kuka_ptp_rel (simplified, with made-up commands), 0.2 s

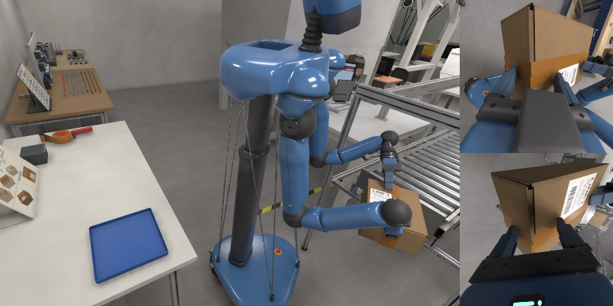R joints 7 6 126 47 -111 13, 464 -112 231, 23 66 -71, -19 75 63, 79. L joints 8 5 126 48 -112 12, 461 112 231, 23 -67 -71, -20 -75 63, 77. Torso joints 682. Base. Camera 202 -927 870, -37 76 -53, 88 47 6

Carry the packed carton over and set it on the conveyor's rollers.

R: PTP_REL {A1 0.14, A2 -0.03, A3 0.01, A4 0.10, A5 -0.04, A6 -0.07}
R: GRIP(73.5)
L: PTP_REL {A1 -0.13, A2 -0.02, A3 0.08, A4 -0.08, A5 0.02, A6 0.09}
L: GRIP(71.8)
SET_base({forward 0.6, left -1.0, turn_left 0.30})
